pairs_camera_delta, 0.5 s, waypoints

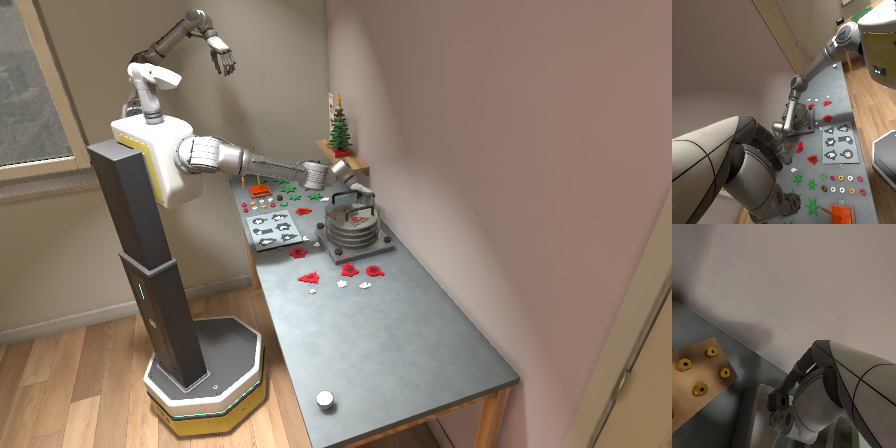R 136 -49 1949, 2 99 16, 100 -1 -5, 12, tips 15 31 134, 17 70 135, 7 49 67, -11 47 60. L -519 -700 1954, 4 85 53, -79 -29 54, 38, tips 14 -24 134, 25 -78 136, 7 -78 136, -11 -78 131. Base. Camera 1845, -3 -85 -52

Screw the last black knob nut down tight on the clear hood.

R: position x=+1 y=+2 z=+0 rotation rx=+0.2 ry=-0.7 rz=-0.5 grip=-12 thumb thumb_x=+4 thumb_y=+27 thumb_z=-10 index index_x=+3 index_y=-25 index_z=-10 middle middle_x=+0 middle_y=+0 middle_z=+1 ring ring_x=+0 ring_y=+0 ring_z=+0 | L: position x=+1 y=+0 z=+0 rotation rx=-0.2 ry=+0.6 rz=-0.1 grip=+1 thumb thumb_x=+0 thumb_y=-1 thumb_z=-1 middle middle_x=+0 middle_y=+0 middle_z=+0 ring ring_x=+0 ring_y=+1 ring_z=+0 | base forward=+0 left=+0 turn_left=+0.0
